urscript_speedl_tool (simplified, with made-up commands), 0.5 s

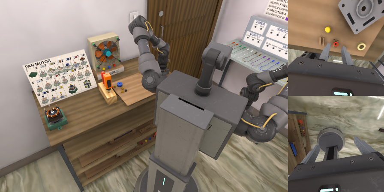R 581 848 727, 0 100 0, 81 0 -58, 110. L 149 881 1126, 0 100 0, 84 0 54, 36. Base. Camera 1762, 2 67 74, 100 -2 0

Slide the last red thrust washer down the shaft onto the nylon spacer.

right: speedl(in_tool([0.000, 0.000, 0.000, 0.00, 0.00, 0.00]), a=5)
right: rq_move(0)
left: speedl(in_tool([0.000, 0.001, 0.037, 0.00, 0.00, 0.00]), a=5)
left: rq_move(172)
set_base([0.000, 0.000, 0.000])
